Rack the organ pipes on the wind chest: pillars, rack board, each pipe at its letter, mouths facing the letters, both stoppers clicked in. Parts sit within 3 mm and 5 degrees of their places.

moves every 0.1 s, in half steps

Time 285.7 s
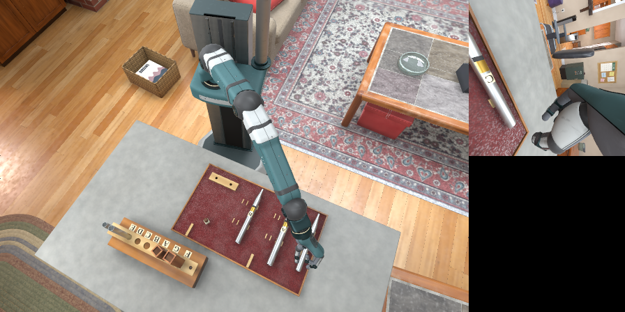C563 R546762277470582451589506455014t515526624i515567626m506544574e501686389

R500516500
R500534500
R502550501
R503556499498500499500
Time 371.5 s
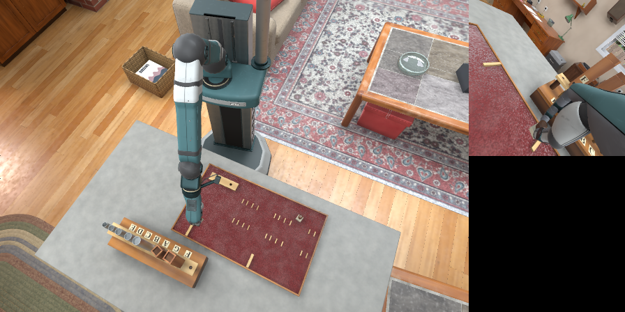C563 R453760316501600500487500401004t515533625i516559625m506544566e461645407

R463402467500508500500
R460402465498508499500
R460404464499508497500
R462404464501508498500
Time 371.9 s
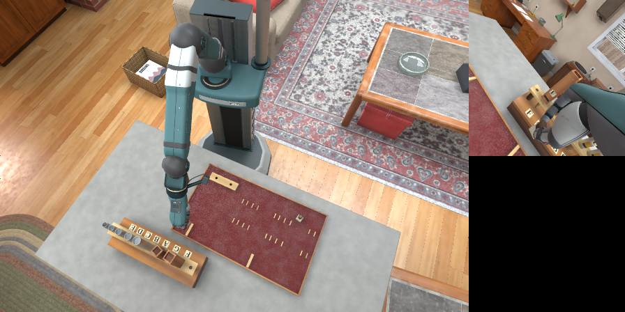C563 R445736308502600499481500402004t515533625i516559625m506544566e459641413

R462404464501508498500
R458406463498508499500
R458412458498508499500
R457430445500506500500
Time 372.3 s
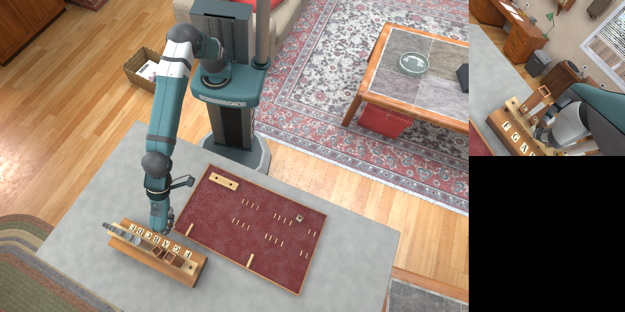C563 R437719300503600499476499403004t515533625i516559625m506544566e457641413

R457452432500504500500
R465476433500504500500
R472492444
R480500458497502501500
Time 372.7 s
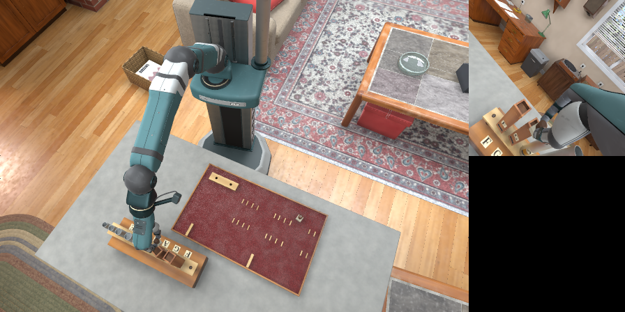C563 R429712286503600499473500404004t515533625i516559625m506544566e453651402

R484506468
R489514479
R492518486
R496514494
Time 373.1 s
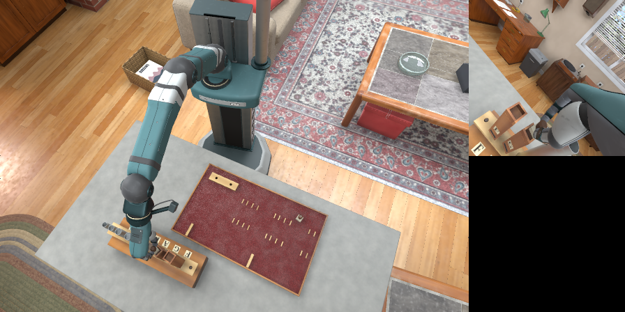C563 R427715282503600499473499404004t515533625i516559625m506544566e451657398

hold
hold
hold
R503502499503502497500
R505504498508502497500
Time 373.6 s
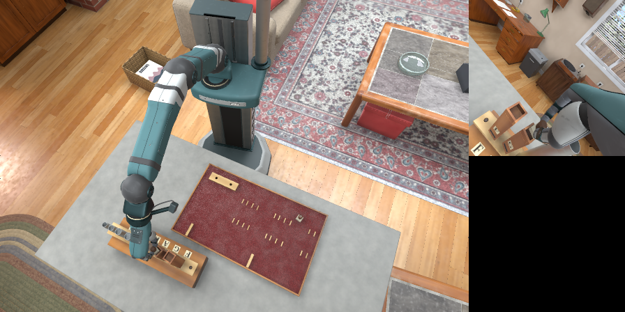C563 R427716282503600499472499404004t515533625i516559625m506544566e451658397

R503506499
R500502500503500499500
hold
hold
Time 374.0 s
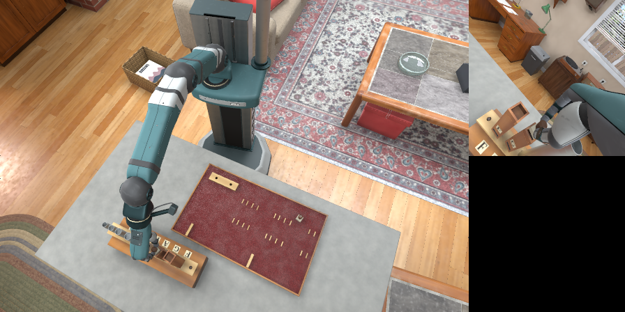C563 R428716282504600502472503404004t515533625i516559625m506544566e451660396

R500504500500502500500
R498508499499502497500
R498508499
R500508500
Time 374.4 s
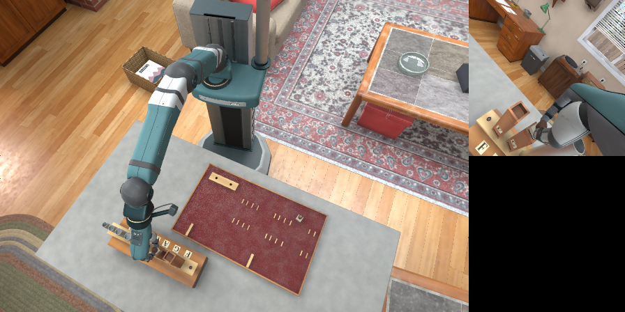C563 R428717282505600502471503404004t515533625i516559625m506544566e451660396

R499510502500500500500
R497508501
R497506501
hold
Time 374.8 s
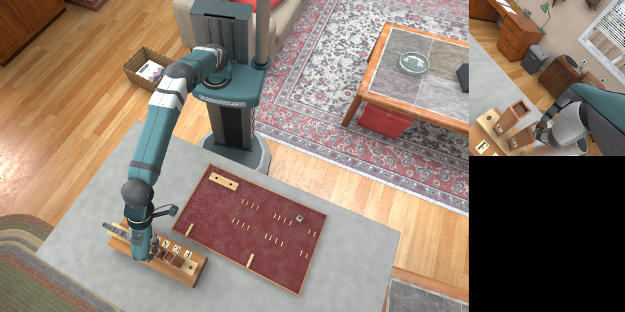C563 R427719282505600502470503405004t515533625i516559625m506544566e451660396

hold
hold
R500498500499496502500
R502498501500490506500
R504500501498484510500
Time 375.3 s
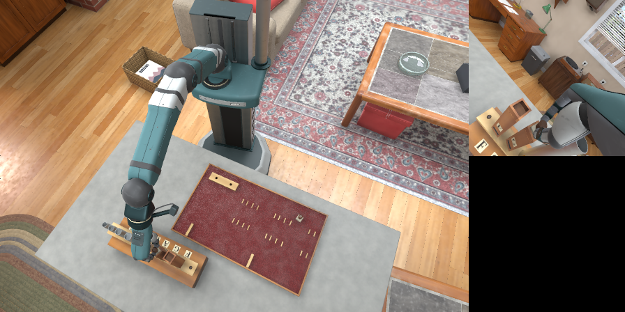C563 R428719282503600502473502404004t515533625i516559625m506544566e451659396

R504500500499480515500
R502500501500478517500
R503500499500476517500
R504500500501474520500
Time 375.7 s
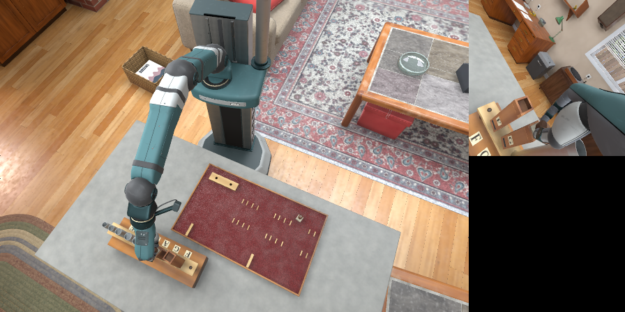C563 R428719282493600501487500401004t516533625i516559625m506544566e452658397

R504500501501474520500
R504502501500478517500
R502502501501482513500
R503500499500486511500
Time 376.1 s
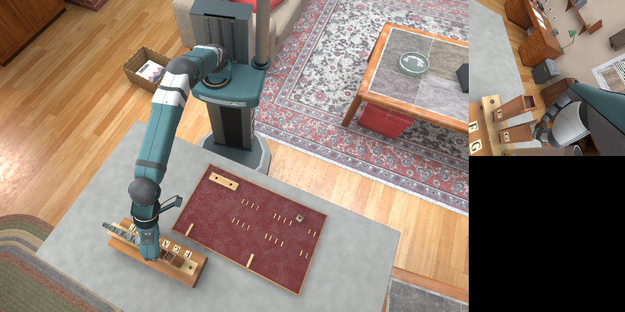C563 R428719282479598499506500400004t516533625i516559625m506544566e453657397

R503502499499490508500
Rt501505499i501495499
hold
hold
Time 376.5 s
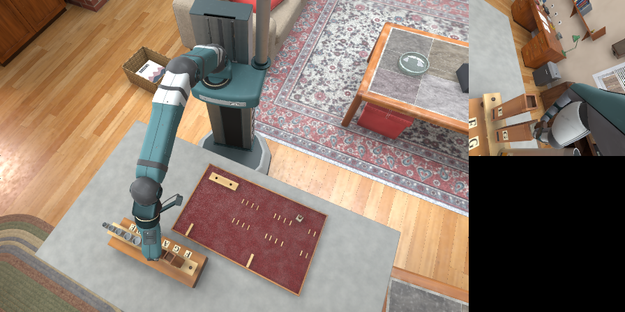C563 R428719282475597497511500401004t516533625i516560626m506544566e453657398

hold
Rt500509497i501491497m500500501
Rt501515495i502486495m500501500
Rt501516494i502485494m500501498
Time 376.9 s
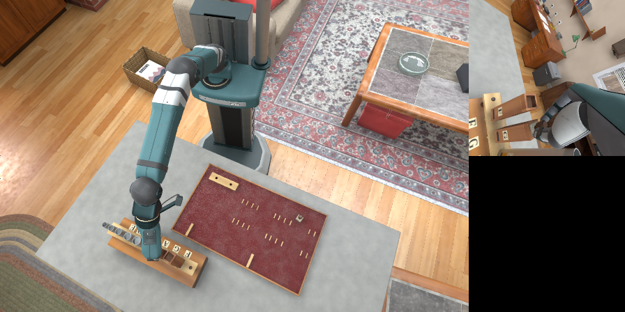C563 R428719282475597497510500401003t516534624i516559626m506544566e453657397

Rt501516495i502484494
Rm500500498
hold
Rm500500499
R499502502
R501506503
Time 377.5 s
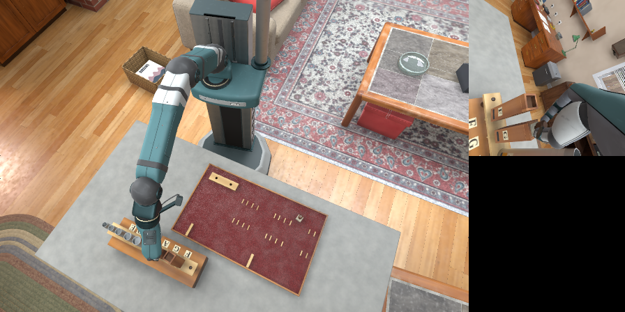C563 R428720282475597497510500401003t516534624i516559625m506545563e453657398

R501508503500498500500
R502510501
hold
hold
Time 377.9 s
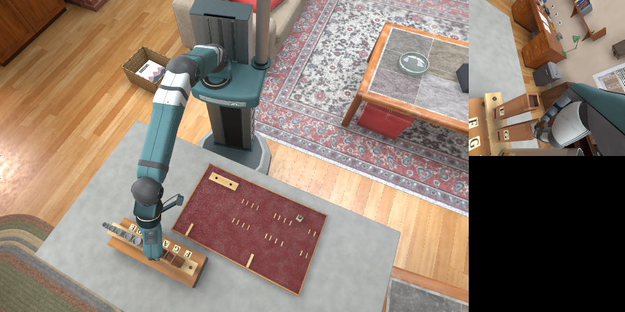C563 R429721282475597497511500401003t515534624i516559625m506545563e453656398

hold
R500508500
R500510500
hold
